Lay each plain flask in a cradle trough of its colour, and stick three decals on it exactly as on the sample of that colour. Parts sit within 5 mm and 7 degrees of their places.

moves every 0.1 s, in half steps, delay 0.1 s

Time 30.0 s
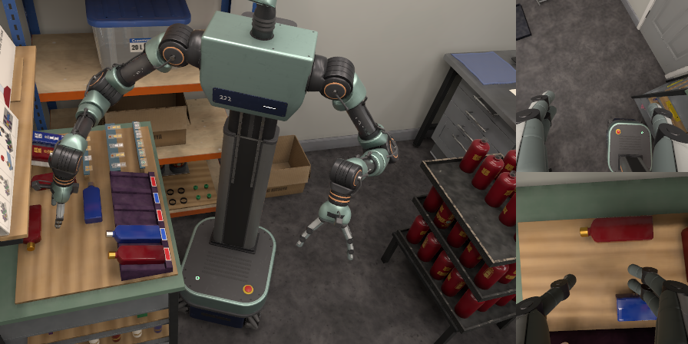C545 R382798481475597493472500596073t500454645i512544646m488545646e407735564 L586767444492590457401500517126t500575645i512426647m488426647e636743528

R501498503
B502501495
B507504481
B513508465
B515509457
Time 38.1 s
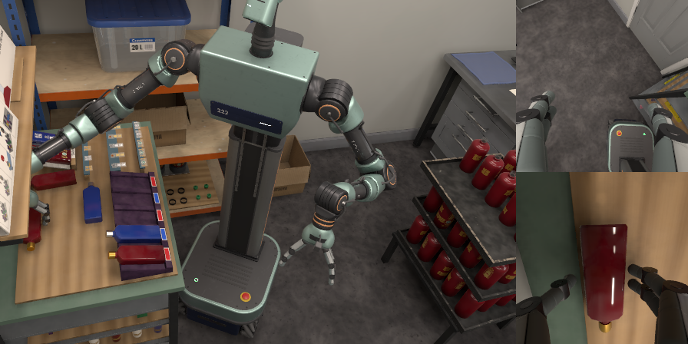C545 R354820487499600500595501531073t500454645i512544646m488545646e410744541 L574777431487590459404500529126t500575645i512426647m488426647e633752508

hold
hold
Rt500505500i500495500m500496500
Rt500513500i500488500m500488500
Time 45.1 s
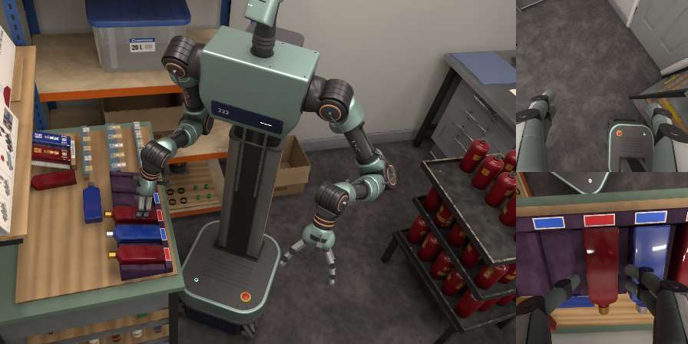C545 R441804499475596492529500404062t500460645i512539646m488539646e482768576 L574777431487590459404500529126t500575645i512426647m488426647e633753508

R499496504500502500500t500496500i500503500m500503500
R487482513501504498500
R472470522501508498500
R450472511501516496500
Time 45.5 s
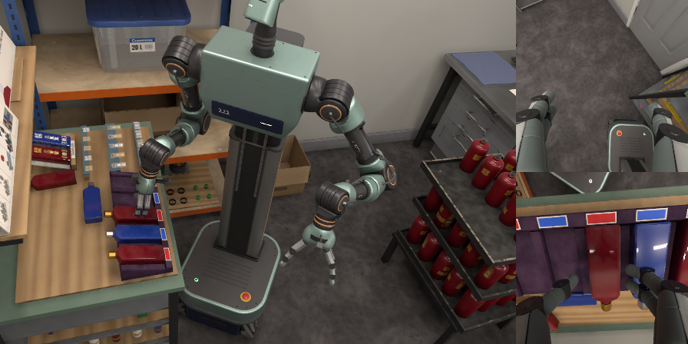C545 R440802500475597493527500404066t500457645i512541646m488541646e479768576 L574777431487590459404500529126t500575645i512426647m488426647e633753508

R433482493500526494500
R421488478501536490500
R416494468500548487500
R417496464499560485500
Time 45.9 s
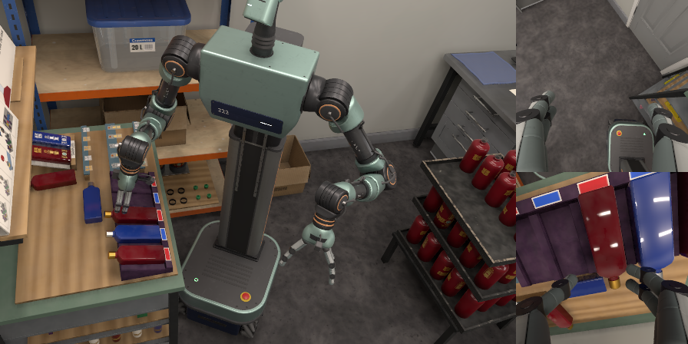C545 R428798499478598497510499401068t500456645i512542646m488542646e447766576 L574777431487590459404500529126t500575645i512426647m488426647e633753508

R429498466497566484500
R439500469494566485500
R447504470492564487500
R451504471489564488500
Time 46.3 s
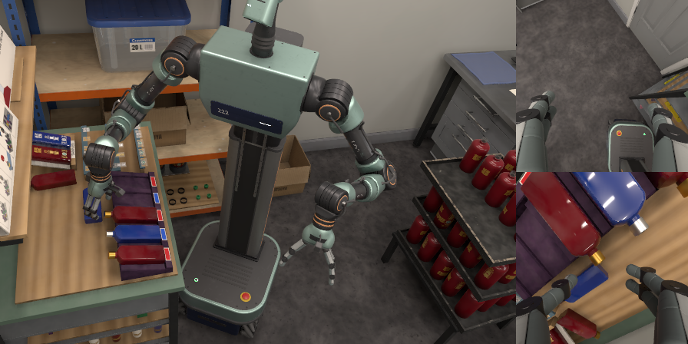C545 R411798491490599504460499408069t500456645i512542646m488542646e425758567 L574777431487590459404500529126t500575645i512426647m488426647e633753508

R458504475489564488500
R459506476489564490500
R462506475486564491500
R465506478485564493500
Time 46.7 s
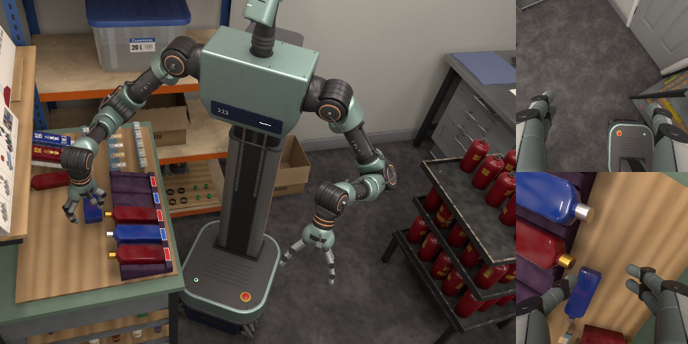C545 R402800484500600498423499436069t500456645i512542646m488542646e417753563 L574777431487590459404500529126t500575645i512426647m488426647e633752508

R467506479485564495500
R469508479484564497500
R473508479484564499500
R475510479483564501500
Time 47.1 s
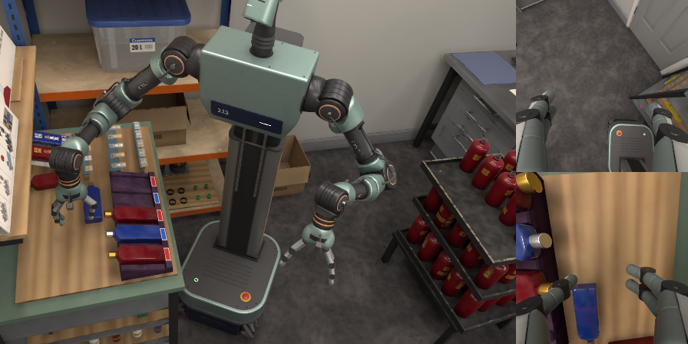C545 R395801479500599488402498478069t500456645i512542646m488542646e413749563 L574777431487590459404500529126t500575645i512426647m488426647e633752508

R475510479484564503500
R479510480484564503500
R482510479484566505500
R484512480485564506500
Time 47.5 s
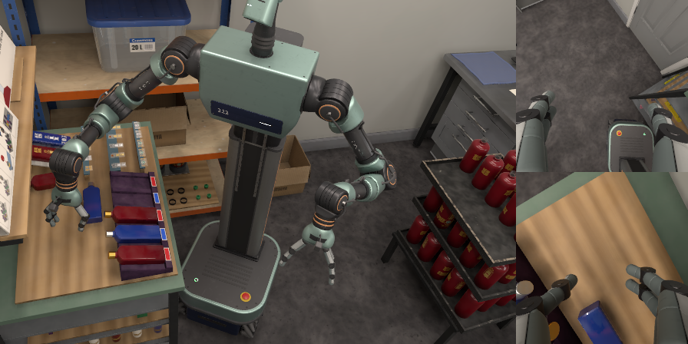C545 R389804474491597478403497525069t500456645i512542646m488542646e415750564 L574777431487590459404500529126t500575645i512426647m488426647e633752508

R486512479487564508500
R488514479488564511500
R490514478488564511500
R494512481491554510500
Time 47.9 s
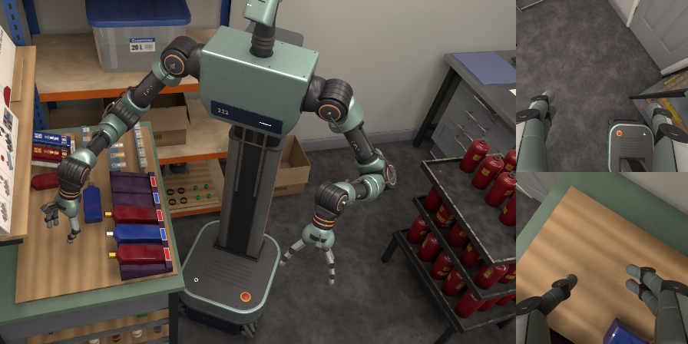C545 R386807469474594477426496567069t500456645i512542646m488542646e421756560 L574777431487590459404500529126t500575645i512426647m488426647e633753508

R497506491494530506500
hold
hold
hold
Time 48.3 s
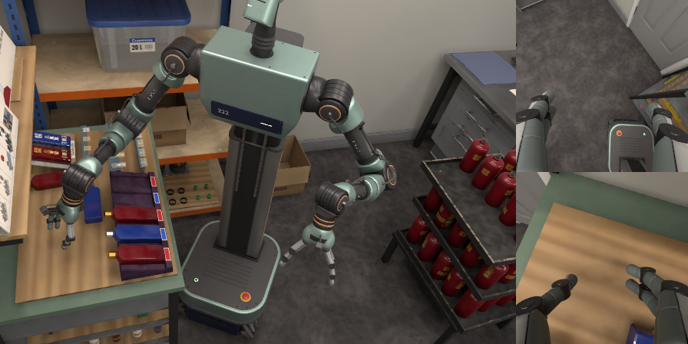C545 R385808467467592479440496580069t500456645i512542646m488542646e427760555 L574777431487590459404500529126t500575645i512426647m488426647e633752508

hold
B499500497
B495498485
B489495467
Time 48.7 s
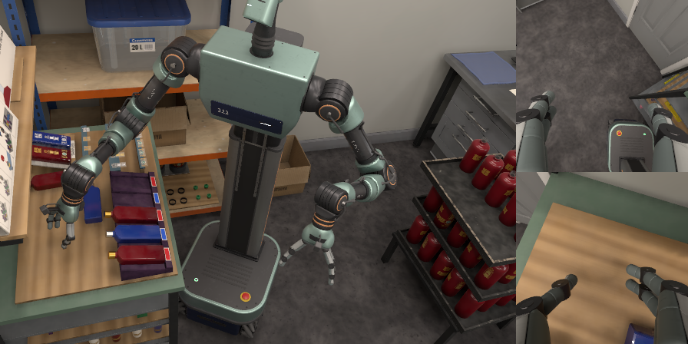C545 R384808468467592480440496580069t500456645i512542646m488542646e427760556 L573777431487590459405500530126t500575645i512426647m488426647e633752508

B483493451
B479492441
B478492438
B479492442
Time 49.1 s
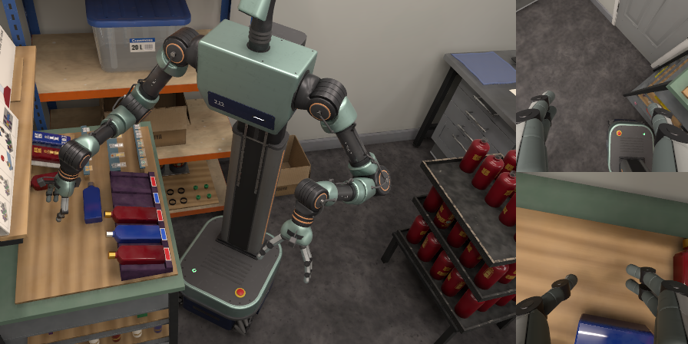C545 R373808499464592485452496588069t500456645i512542646m488542646e428760576 L554777434481590461410500543126t500575645i512426647m488426647e627752502

B484494454
B491496472
hold
hold
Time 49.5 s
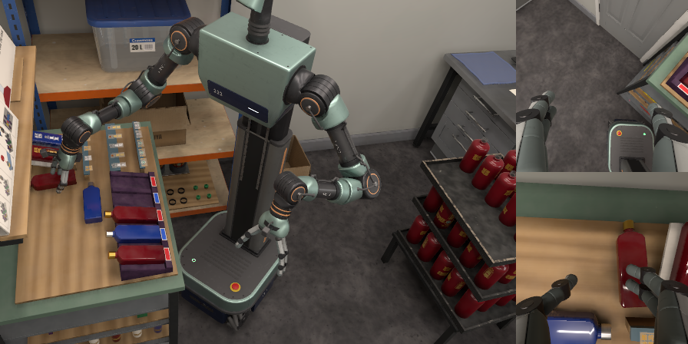C545 R367808525463592488463497593069t500456645i512542646m488542646e431760597 L539777439477590463416500554126t500575645i512426647m488426647e617753497

hold
hold
hold
hold
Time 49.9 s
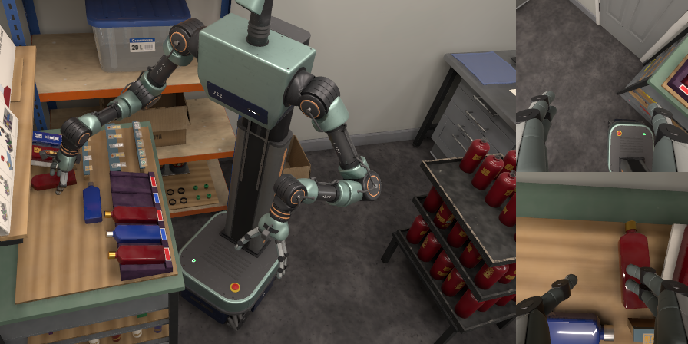C545 R367808523463592489463496593069t500456645i512542646m488542646e431760597 L539777438477590464416500554126t500575645i512426647m488426647e617753497

hold
hold
hold
R481494513
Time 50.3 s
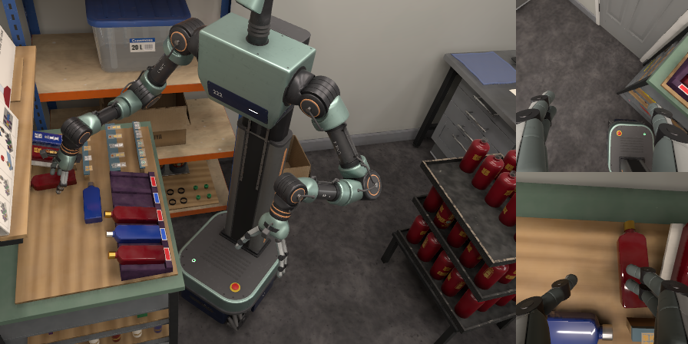C545 R367808524463592489463496593069t500456645i512542646m488542646e431760597 L540777438477590463416500554126t500575645i512426647m488426647e618752497

R459492529
R440492541
R430494546
R434498541
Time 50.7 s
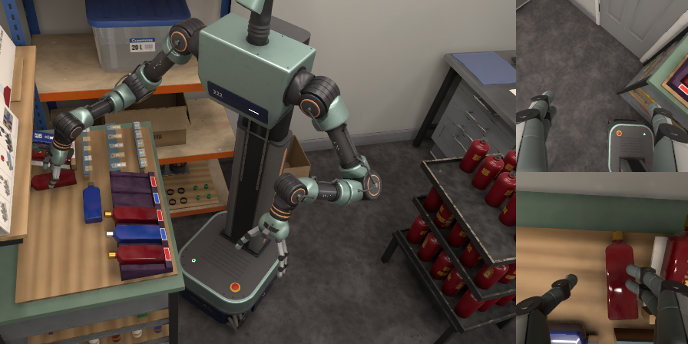C545 R358807529463592489463496593069t500456645i512542646m488542646e426756601 L540777438477590463416500554126t500575645i512426647m488426647e618752497

R449504532
R473504518
hold
hold
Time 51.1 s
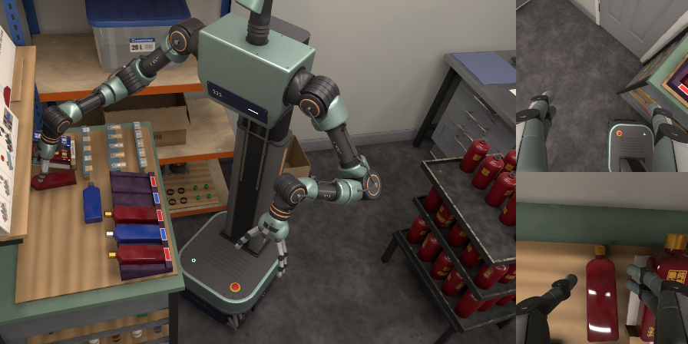C545 R348808535463592489463496593069t500456645i512542646m488542646e420751603 L539777438477590463416500554126t500575645i512426647m488426647e618752497

hold
hold
hold
R508514501503502492500
R514528503504502482500
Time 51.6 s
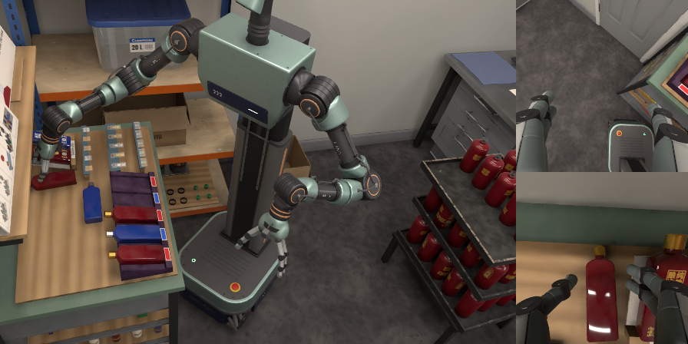C545 R349808535463592489463496593069t500456645i512542646m488542646e420751603 L539777438477590463416500554126t500575645i512426647m488426647e618752497

R512534502506502475500
R506530502508502471500
R502528501508502469500
R500526500508500469500
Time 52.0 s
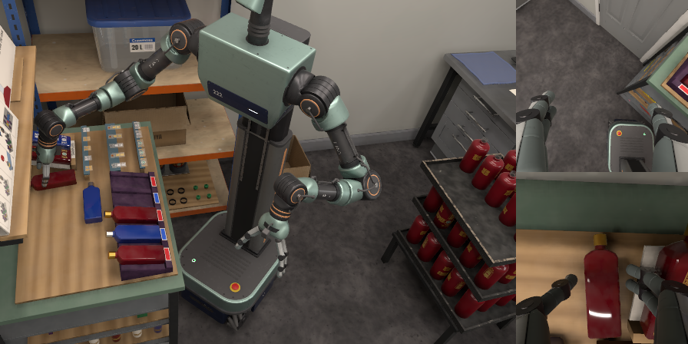C545 R351815535478597494464498593069t500456645i512542646m488542646e419752595 L539777438477590463416500554126t500575645i512426647m488426647e618753497

R499524502509500473500
R499528504507500479500
R500530506503500484500i500502501
hold
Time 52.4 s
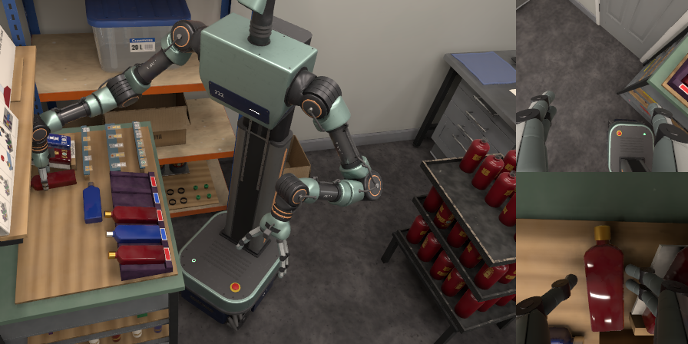C545 R352819534496600500464498593067t500456645i512539646m488542646e416749582 L541777438476590464416500554126t500575645i512426647m488426647e618752497

R496510511i500504501m500503501
Ri500504500
Rm500505501
Rt500507501i500494500m500496500
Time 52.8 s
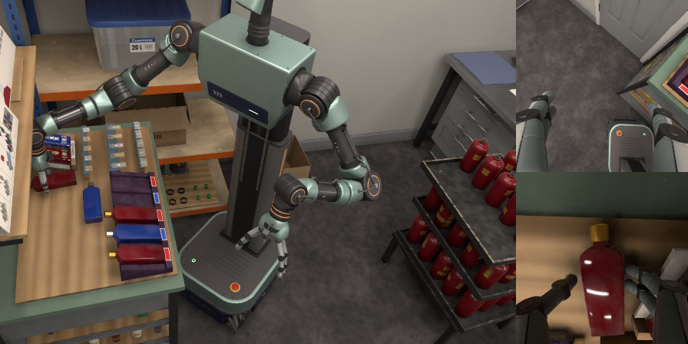C545 R351821533500600501464499593067t500456645i512541647m488539647e415749579 L540777438477590464416500553126t500575645i512426647m488426647e618752497

Rt500512501i500490500m500495500
R498502512497500501500t500511500i500495499m500495499
Rt500500499i500495500m500501500
Rt500510498i500493499m500492499
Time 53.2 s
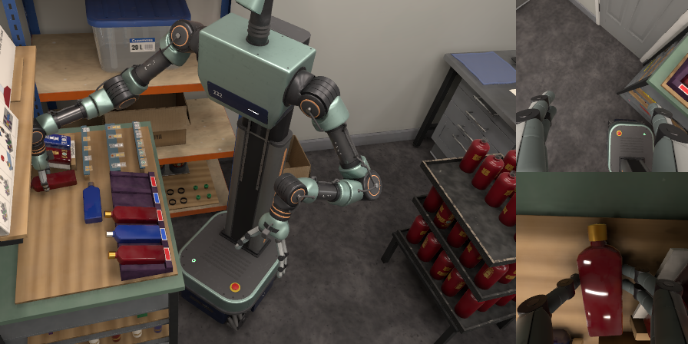C545 R351821534500600501464499593055t500463646i512535647m488535647e415749580 L540777438477590464416500554126t500575645i512426647m488426647e618752497

Rt500523494i500484496m500483496
R498500506t500535488i500476493m500476493 L501498503
Rt500534489i500477493
R498494506498500506500m500476493
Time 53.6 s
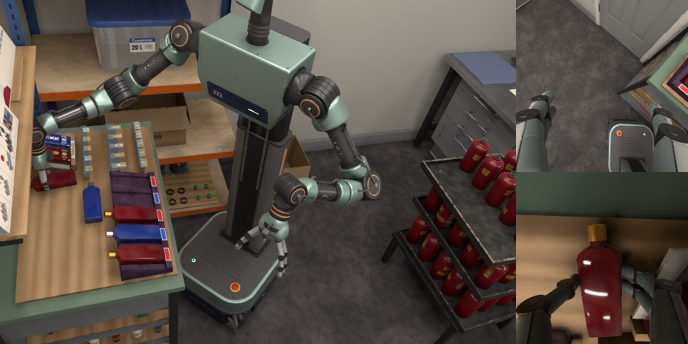C545 R351821534500600500464500593052t500464645i512532646m488532646e415749581 L539777438477590464416500554126t500575645i512426647m488426647e618752497

R499480508494500519500t500531490i500478494m500477494
R502460507489500532500t500530491i500479494m500478494
R510446508489500540500
R524436504489500539500t500529492i500480495
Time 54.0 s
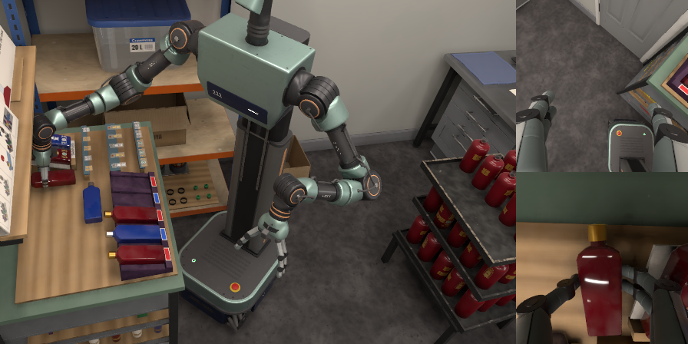C545 R351816535484599496464498593052t500464645i512532646m488533646e418751590 L539777438477590464416500554126t500575645i512426647m488426647e618752497

R552426502492500523500
R576426500496502507500
R597436500498504499500t500528492m500479495
R608448504499504496500
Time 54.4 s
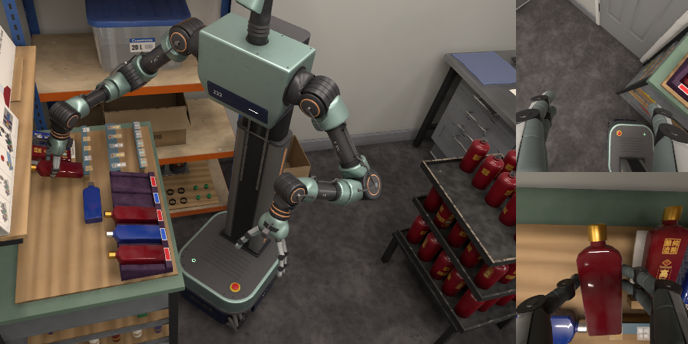C545 R362802535470595491465498594052t500464645i512532646m488533646e421750608 L539777438477590463416500554126t500575645i512426647m488426647e618752497

R614456504
R614462504499504496500
R617470503
R620476502502504494500
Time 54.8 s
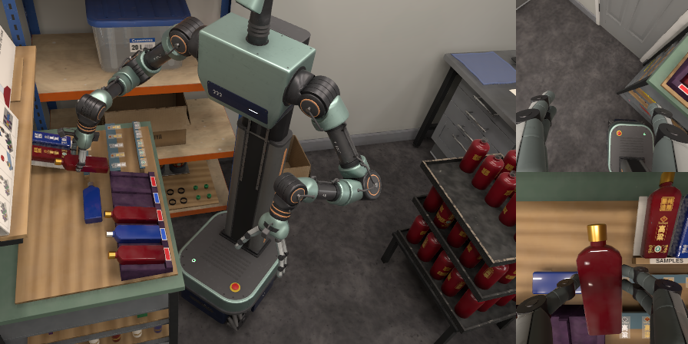C545 R386793536471595491468499595052t500464645i512532646m488533647e424749616 L539777438477590463416500554126t500575645i512426647m488426647e618752497

R618484501502504494500
R616492500499504496500
R607510502499504497500
R597524500501504498500
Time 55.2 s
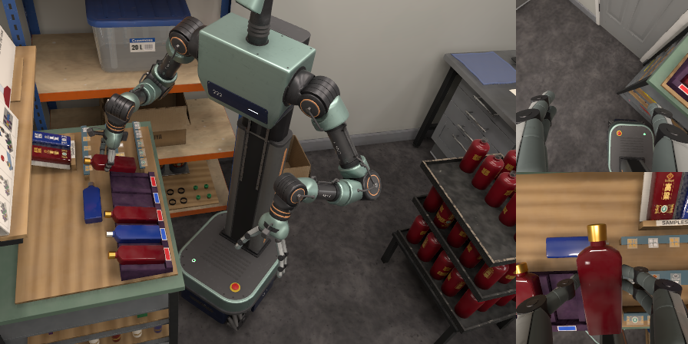C545 R410791537473596492470500595052t500464645i512532646m488533647e441761614 L539777438477590463416500554126t500575645i512426647m488426647e618753497

R568538499501502496500
R537548497
R511536499
hold
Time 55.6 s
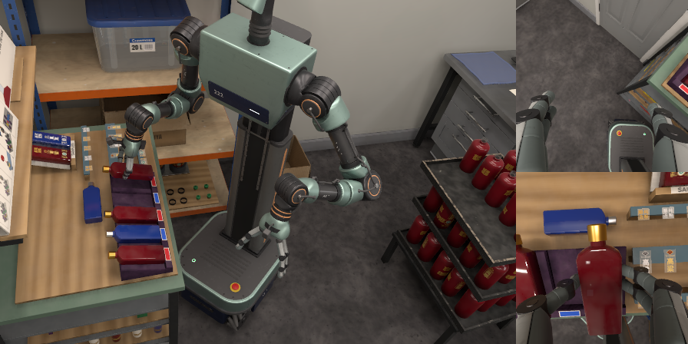C545 R423800536475596493471500596052t500464645i512532646m488533647e470769608 L540777438477590464416500554126t500575645i512426647m488426647e617753497

R499500502
hold
R502498501500502500500
R497510501
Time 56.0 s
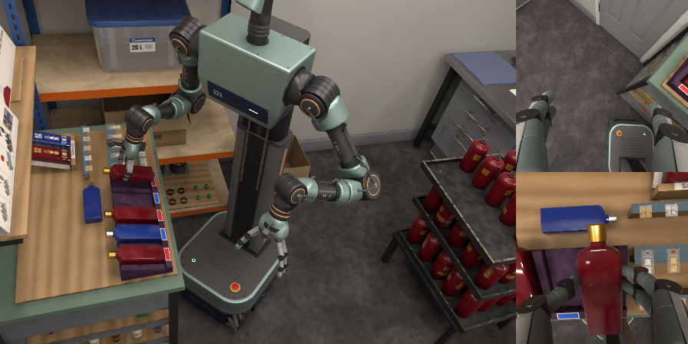C545 R422801536475596493471500596052t500464645i512532646m488533647e472769608 L540777438477590463416500554126t500575645i512426647m488426647e617753497

R492524499
R490532499
R490530499
R494524500
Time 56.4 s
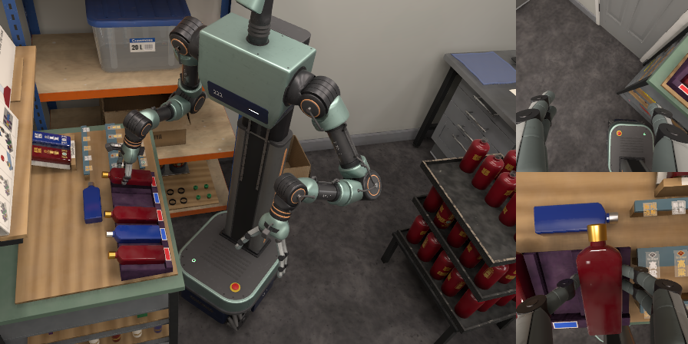C545 R421805536475597493472500596052t500464645i512532646m488533647e471769608 L540777438477590464416500554126t500575645i512426647m488426647e617753497

R497518501
R499512502
R501508503
hold
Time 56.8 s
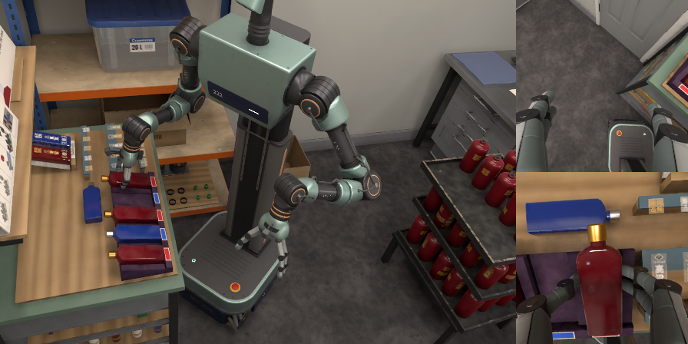C545 R420810535475597493472500596052t500464645i512532646m488533647e471769608 L540777438477590464416500554126t500575645i512426647m488426647e617753497

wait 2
R499500502t500517496i500488497m500487497
Rt500503500i500498500m500498500
Rt500499500i500501500m500501500
Rt500498500i500502500m500502500
Rt500497500i500503500m500503500
Rt500497500i500503500m500503500
Rm500503500
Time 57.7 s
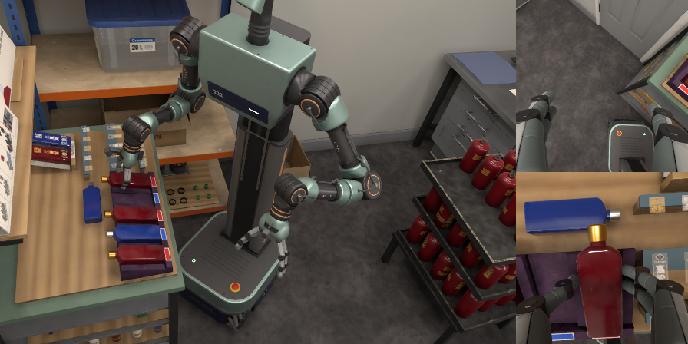C545 R420811535475597493472500596058t500460645i512536647m488536647e471769609 L540777438477590464416500554126t500575645i512426647m488426647e617753497

Rt500499500i500503500m500504500
R503492503t500501500i500503500
R507476504t500501500m500502500
R511462504
R513454504
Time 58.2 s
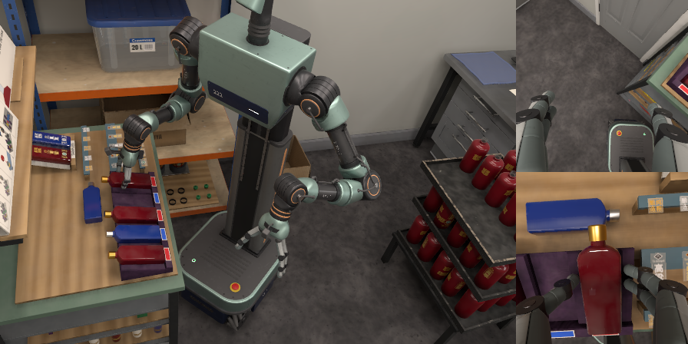C545 R420809536475597493472500596063t500459645i512539647m488539647e472769609 L540777438477590464416500554126t500575645i512426647m488426647e617753497

R511460504
R507480504
hold
hold
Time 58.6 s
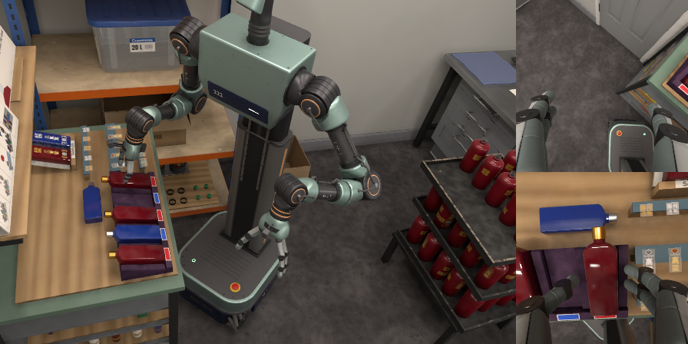C545 R423802536475596493472500596063t500459645i512539647m488540647e473769607 L540777438477590464416500554126t500575645i512426647m488426647e617753497

R499498502
hold
R494494500501496498500t500494500i500506500m500505500
R477482494501484496500
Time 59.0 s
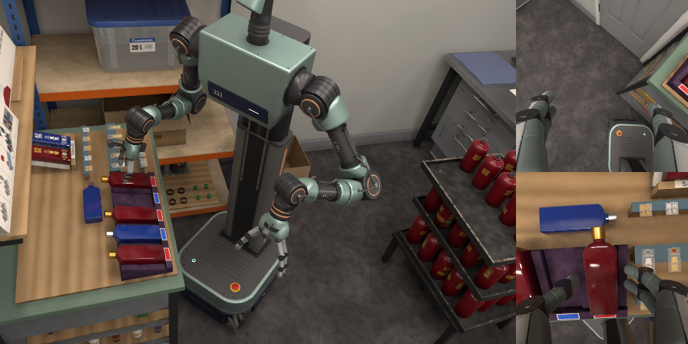C545 R423801536475597493472500596063t500459645i512539647m488540647e472769607 L540777438477590464416500554126t500575645i512426647m488426647e617753497

R454474487504470495500
R434476482509456492500
R427482480511446491500
R427488480514440490500m500501500
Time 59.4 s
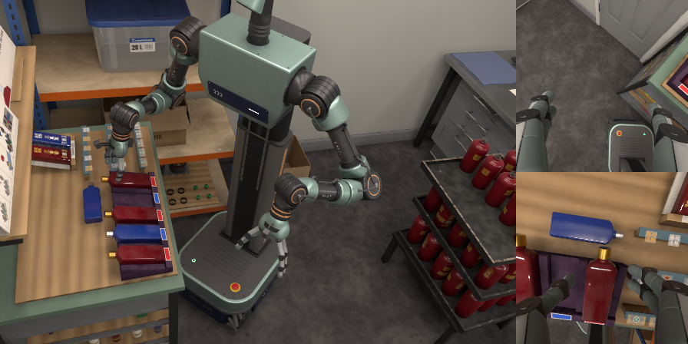C545 R414798533480598492453498588073t500454645i512545647m488544647e453766608 L540777438477590463416500554126t500575645i512426647m488426647e618753497

R430492481513440492500
R433494480515440494500
R431496479516438497500
R430502477515440499500
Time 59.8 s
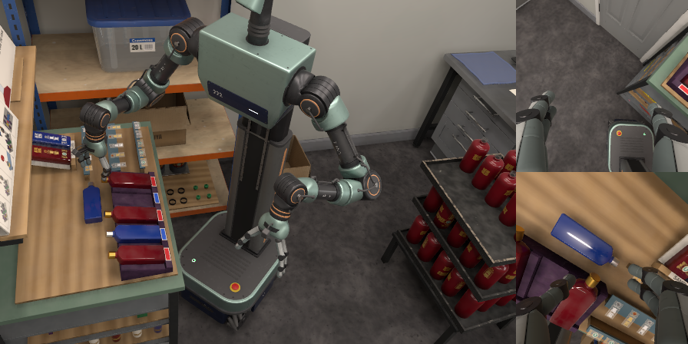C545 R397796528489599497416493555074t500454645i512545647m488545647e434761602 L540777438477590463416500554126t500575645i512426647m488426647e618752497

R430510477513446500500
R441518482510458501500
R458520488508470501500
R480510496504484501500
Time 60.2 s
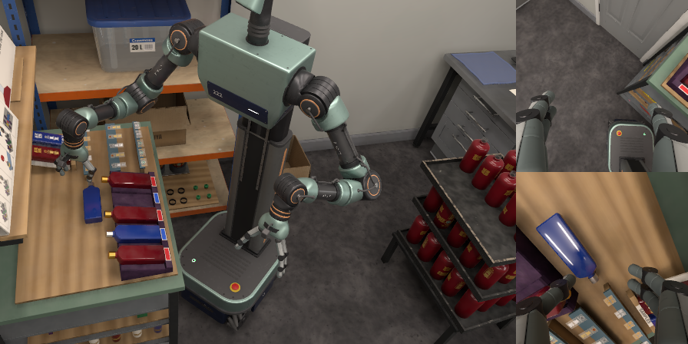C545 R384798524491600502403490524074t500454645i512545647m488545647e429760590 L539777438477590464416500554126t500575645i512426647m488426647e618752497

R496502501
hold
hold
B499502500
